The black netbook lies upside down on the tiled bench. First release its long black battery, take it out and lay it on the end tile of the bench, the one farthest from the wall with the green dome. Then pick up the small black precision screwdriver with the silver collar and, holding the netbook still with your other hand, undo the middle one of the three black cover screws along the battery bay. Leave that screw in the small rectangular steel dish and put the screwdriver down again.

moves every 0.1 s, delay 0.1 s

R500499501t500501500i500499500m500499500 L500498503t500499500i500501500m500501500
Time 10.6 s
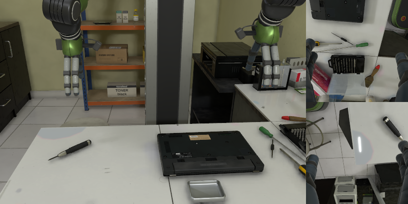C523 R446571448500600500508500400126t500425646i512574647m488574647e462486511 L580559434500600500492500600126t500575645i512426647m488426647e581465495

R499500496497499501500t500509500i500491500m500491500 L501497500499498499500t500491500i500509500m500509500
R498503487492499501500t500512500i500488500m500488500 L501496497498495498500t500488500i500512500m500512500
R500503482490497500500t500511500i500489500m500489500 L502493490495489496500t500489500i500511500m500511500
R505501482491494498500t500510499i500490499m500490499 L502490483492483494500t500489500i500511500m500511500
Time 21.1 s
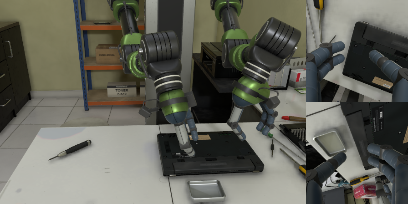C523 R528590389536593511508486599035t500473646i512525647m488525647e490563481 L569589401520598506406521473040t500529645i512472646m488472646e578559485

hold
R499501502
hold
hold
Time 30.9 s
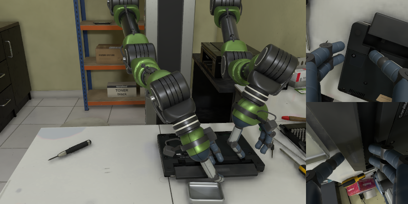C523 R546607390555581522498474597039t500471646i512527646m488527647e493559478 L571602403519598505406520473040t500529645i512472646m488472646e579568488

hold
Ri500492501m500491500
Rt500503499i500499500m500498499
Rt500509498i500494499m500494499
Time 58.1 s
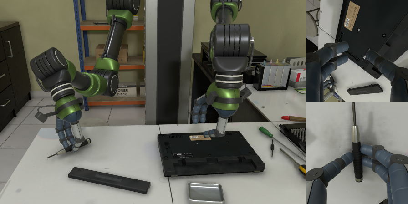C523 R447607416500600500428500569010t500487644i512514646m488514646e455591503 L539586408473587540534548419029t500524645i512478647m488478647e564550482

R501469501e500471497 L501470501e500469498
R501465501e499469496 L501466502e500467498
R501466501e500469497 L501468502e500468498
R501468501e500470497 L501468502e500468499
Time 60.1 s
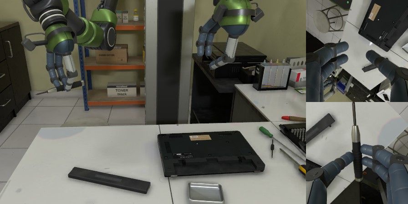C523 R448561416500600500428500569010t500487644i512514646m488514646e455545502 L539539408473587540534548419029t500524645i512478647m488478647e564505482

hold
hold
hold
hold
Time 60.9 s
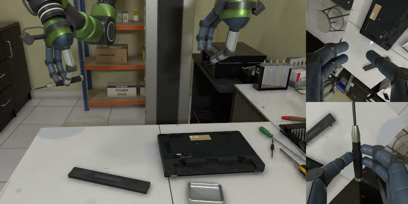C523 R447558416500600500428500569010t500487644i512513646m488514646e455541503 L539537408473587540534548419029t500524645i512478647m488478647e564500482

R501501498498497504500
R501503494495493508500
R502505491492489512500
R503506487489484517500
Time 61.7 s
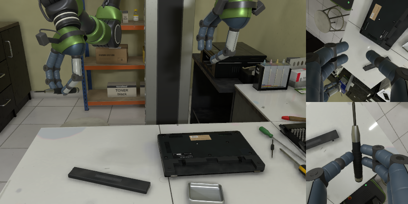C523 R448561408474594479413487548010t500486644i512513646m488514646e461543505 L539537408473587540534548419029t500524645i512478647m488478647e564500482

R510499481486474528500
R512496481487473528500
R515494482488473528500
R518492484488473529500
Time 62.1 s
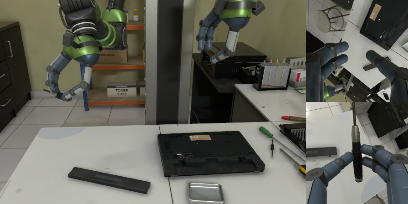C523 R450561401457577454410465525010t500486644i512513646m488514646e466547509 L539537408473587540534548419029t500524645i512478647m488478647e564500482

R520490486489474529500
R523489487489474529500
R526488488490474529500
R528488490491473529500
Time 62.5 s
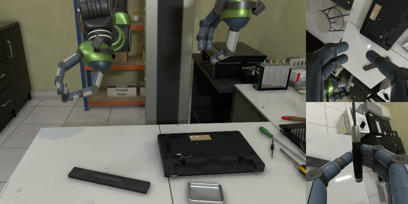C523 R458557394453551428424435503010t500486644i512513646m488514646e471551515 L539537408473587540534548419029t500524645i512478647m488478647e564500482

R531488493492473530500
R533488495492474530500
R535489497493474531500
R538489499493474531500
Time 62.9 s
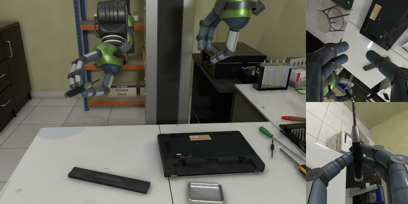C523 R467554391462532413447415492010t500486644i512513646m488514646e474553519 L539537408473587540534548419029t500524645i512478647m488478647e564500482

R539491501494474531500
R541492504494475531500
R542493506494475531500
R542495508495475531500
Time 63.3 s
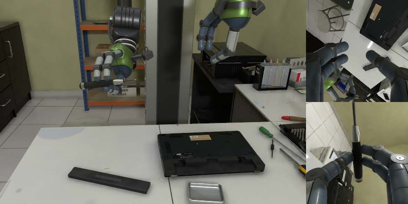C523 R482550392485513402489401489010t500486644i512513646m488514646e477555525 L539537408473587540534548419029t500524645i512478647m488478647e564500482

R542497510496475532500
R542499512496476532500
R542501514496476533500
R541504517496477533500
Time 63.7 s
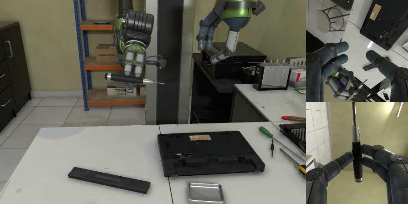C523 R495549394507507400523403495010t500486644i512513646m488514646e478557529 L539537408473587540534548419029t500524645i512478647m488478647e564500482

R540505519496477533500
R539507520497478533500
R537508521497478534500
R535510522497479534500 L500501502
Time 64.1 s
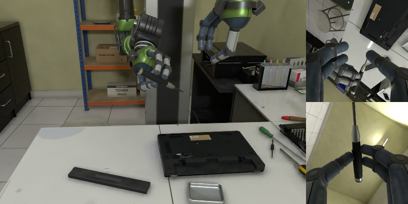C523 R509552401530510405557419510010t500486644i512513646m488514646e479558534 L539537408473587540534548419029t500524645i512478647m488478647e564500482

R533512524497479535500 L500503502
R530513525497479535500 L500506504
R528514526497480535500 L499509505
R524515526497481535500 L498512506
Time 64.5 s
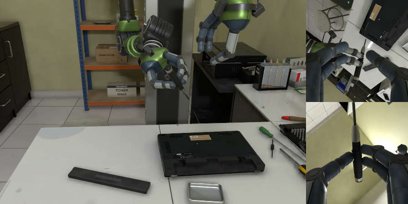C523 R520556408546522414580448529010t500486644i512513646m488514646e480560539 L539538408473587540534548419029t500524645i512478647m488478647e564501482

R522515526497481535500 L497514507
R518514524497483532500 L497515507
R514512521498485528500 L497513507
R511510516498489522500 L497510506
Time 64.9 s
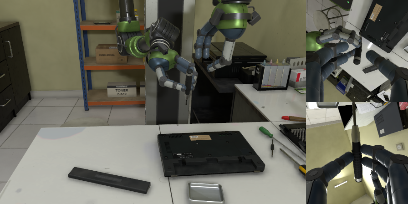C523 R527562417551538423586482548010t500486644i512513646m488514646e479561544 L538543410473587540534548419029t500524645i512478647m488478647e564505484

R507507512499492517500 L498507505
R505504508499495510500
hold
hold
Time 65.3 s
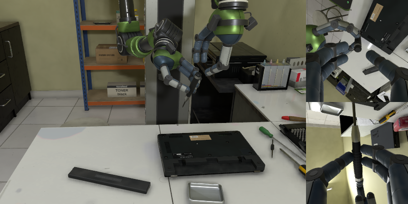C523 R530565421550547427582499557010t500486644i512513646m488514646e479561546 L537545411473587540534548419029t500524645i512478647m488478647e564507485

hold
L500502502
L499504503
L497508505
L496511506501501499500
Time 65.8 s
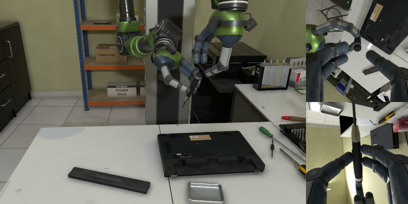C523 R530565421550547427582499557010t500486644i512513646m488514646e479561546 L537546411473587540534548419029t500524645i512478647m488478647e564508486

L495514508
L495515508502501498500
L495516508
R500499501 L495515507
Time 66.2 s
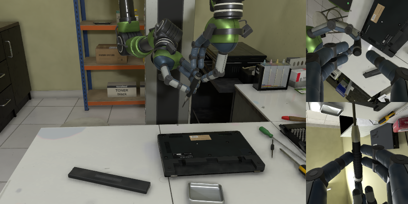C523 R530565421550547427582499557010t500486644i512513646m488514646e479561546 L535551413474587542534549420029t500524645i512478647m488478647e563510487

L496512506501500499500
L497508505
hold
hold
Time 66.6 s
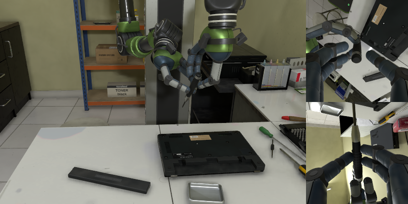C523 R530565421550547427582499557010t500486644i512513646m488514646e479561546 L534555414475587543535549420029t500524645i512478647m488478647e562511488

R500499501500500501500
hold
hold
hold
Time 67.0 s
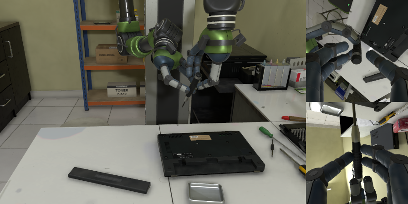C523 R529565421550547427582500557010t500486644i512513646m488514646e479561546 L533556415476587543535549420029t500524645i512478647m488478647e562512488

Lt500496500i500505500m500505500
hold
Lt500496500i500505500m500505500
Lt500496500i500505500m500505500
Lt500496500i500505500m500505500
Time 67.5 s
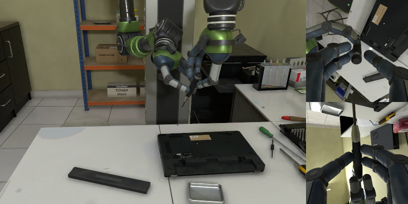C523 R529564421550547428582500557010t500486644i512513646m488514646e479561546 L533556415476587543535549420019t500519645i512483647m488483647e562512488

Lt500496500i500505500m500505500
Lt500496500i500506500m500506500
Lt500496500i500505500m500505500
Lt500496500i500506500m500506500
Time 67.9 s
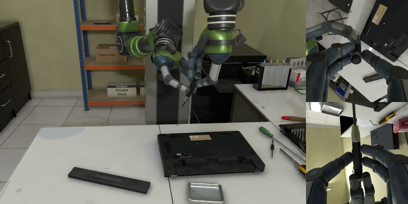C523 R529564421550547428582500557010t500486644i512513646m488514646e479561546 L533556415476587543535549420009t500515645i512489647m488489647e562512488

Lt500501500i500506500m500501500
Lt500497499i500503499m500503499
L500500502t500493497i500504497m500505497
Lt500491496i500504497
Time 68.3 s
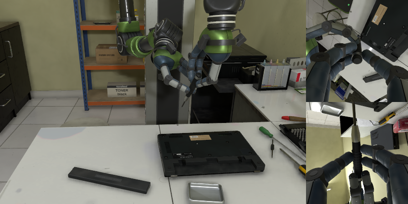C523 R529565421550547427582500557010t500486644i512513646m488514646e479561546 L533556415476587543535549420008t500516646i512491648m488490647e562512488

Lt500493497i500504498m500504498
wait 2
Lt500490496i500509496m500509496
Lt500483492i500514493m500514493
Lt500480490i500517492m500516492
Lt500480490m500516492
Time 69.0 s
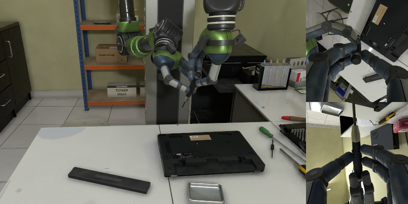C523 R529564421550547427582500557010t500486644i512513646m488514646e479561546 L533556415476587543535549420005t500513644i512491646m488491646e562512488

Lt500480490
Lm500517492
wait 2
Rt500506498i500495498m500494498
Rt500501500i500499500m500499500
Rt500498500i500502500m500502500
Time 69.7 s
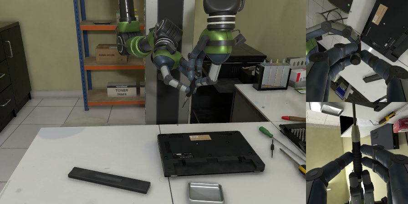C523 R529564421550547427582500557010t500486644i512513646m488514646e479561546 L533556415476587543535549420004t500512644i512492646m488491646e562512488

Rt500497500i500503500m500503500
Rt500496500i500504500m500504500
Rt500492500i500508500m500508500
Rt500491500i500508500m500508500
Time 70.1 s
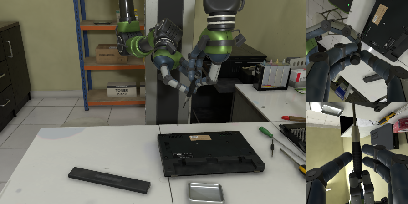C523 R529564421550547427582500557016t500483645i512516646m488516646e479561546 L533556415476587543535549420004t500512644i512492646m488491646e562512488

Ri500507500m500507500
Rt500496501i500504501
Lt500480490i500516492
Lm500518492
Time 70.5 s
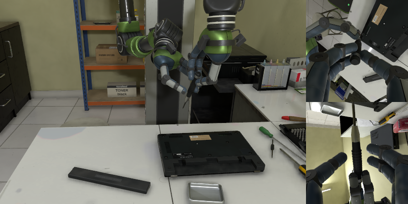C523 R529565421550547428582500557033t500474645i512525646m488525646e479561546 L533556415476587543535549420004t500512644i512492646m488491646e562512488

Lt500479490i500517492
R500499502
R498497504
R495494509 Lm500520490
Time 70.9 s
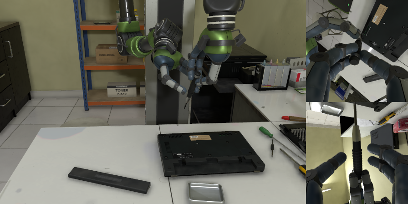C523 R529564421550547428582500557034t500474646i512525647m488525646e479561546 L533556415476587543535549420002t500511644i512493645m488491646e562512488

R491491514
R488489520
R486488523501500500500
R487496520504500501500 L501500501499501500500
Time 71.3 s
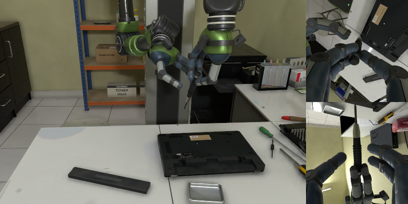C523 R526562425550547427582500557034t500474646i512525647m488525646e477562549 L533556415476587543535549420002t500511644i512494645m488491646e562512488

R491508513507501503500 L503502499497503499500
R498526502512501506500 L505506496493506499500
R504543493517501508500 L508510493489509498500
R509555487522501510500 L511514490485513497500
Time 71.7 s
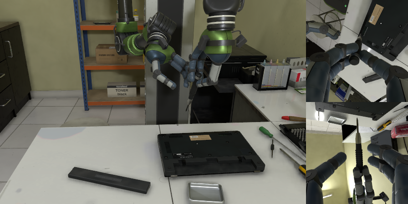C523 R523566429547556432583498556034t500474646i512525647m488525646e476562552 L534557414478589540532545417002t500511644i512494645m488491646e562513489

R511561485526501512500 L514516487480517495500
R511558487529500512500 L516517486478519494500
R511550490530500513500 L517515487477519493500
R509538495528500512500 L516514489479517493500t500479489i500516492m500522489
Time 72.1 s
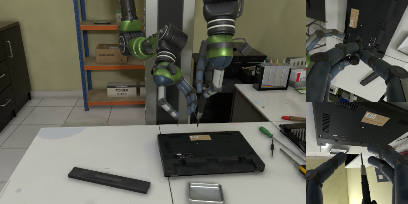C523 R527586424538579452584493554034t500474646i512525647m488525646e482560539 L539563409489597523517525404002t500511644i512494645m488491646e563522494

R508528500525499510500 L513514491482514494500
R505522504518499508500 L510515494487510495500
R502520506512499505500 L506515497491506497500m500522488
R501519506 L503513499495503498500
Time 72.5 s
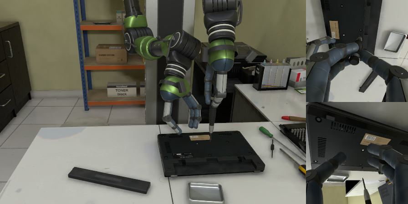C523 R529598425528593476585488552034t500474646i512525647m488525646e490553525 L544569405499600504502504400002t500511644i512494645m488491646e565532502

R500517504 L501510500
R500513502 L500506501
R500509501
R500505501
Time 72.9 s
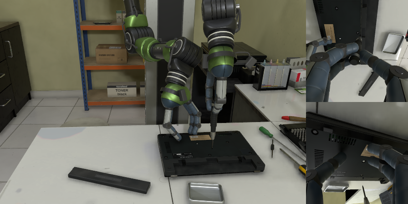C523 R529602426527594478585488552033t500474645i512525647m488525646e490553524 L544571405500600502501502400002t500511644i512494645m488491646e565534503

Rt500499500
Rt500498500
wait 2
Rt500497501
hold
R500504502t500497502e500496499 L501500500e500496499
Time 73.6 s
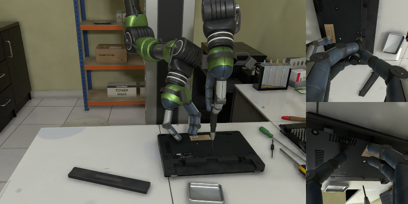C523 R529603426526594477585489552033t500475644i512525647m488525646e490553524 L544572405500600502501502400002t500511644i512494645m488491646e565534503

Re500491499 Le500492500
Rt500497502e500486499 Le501487501
Re500482498 L500500501e501484502
Rt500496502e500480498 Le501483502
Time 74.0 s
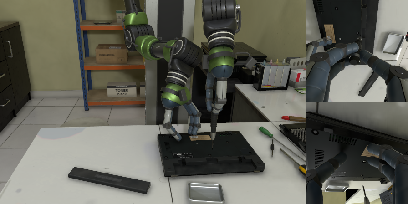C523 R529602426526594477585489552033t500474645i512525647m488525646e490550525 L544572405500600502501502400002t500511644i512494645m488491646e565530504

Re500480498 Le501483502
R500504501 L500499501
Re500489498 Le500491500
Rt500496501
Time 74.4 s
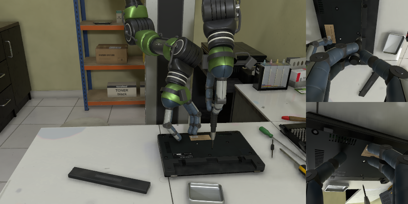C523 R529602426526594477585489552033t500474646i512525647m488525646e490545525 L544571405500600502501502400002t500511644i512494645m488491646e565527505

Rt500495501
hold
Lm500523487
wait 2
Rt500494501 L500502500502500500500
L500504499503500501500
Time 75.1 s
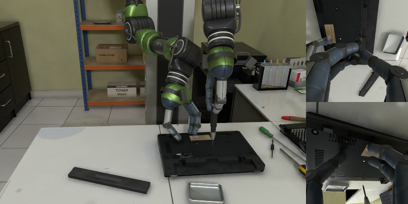C523 R529602426526594477585489552033t500474646i512525647m488525646e490544524 L544571405500600502501502400002t500511644i512494645m488491646e565525505

L500507498505500501500
L501508498506500502500
L501508498
L500507499503500501500
